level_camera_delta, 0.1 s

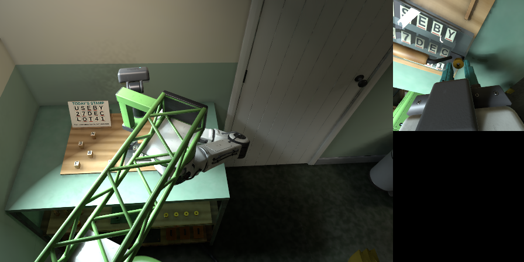R -87 1179 817, 0 100 0, 78 0 63, 29. Base. Camera 1266, 4 79 61, 100 -6 0

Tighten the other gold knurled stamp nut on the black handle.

R502500504500441500500
